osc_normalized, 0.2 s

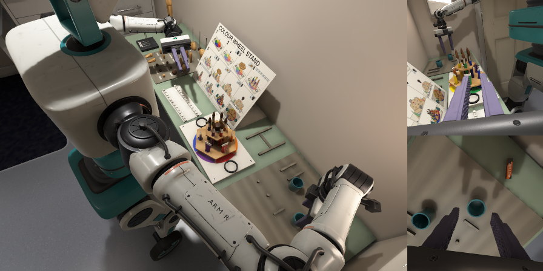R 366 -542 91, 0 1 -100, -95 -32 0, 62. L 415 150 201, -36 -91 -20, -93 37 0, 20. Base. Camera -13 -482 787, 38 44 -82, 77 -63 2

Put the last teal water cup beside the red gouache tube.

[-0.001, -0.004, -0.002, -0.004, 0.000, -0.014, 0.03, 0.000, 0.000, 0.000, 0.000, 0.000, 0.000, 0.68, 0.000, 0.000, 0.000]
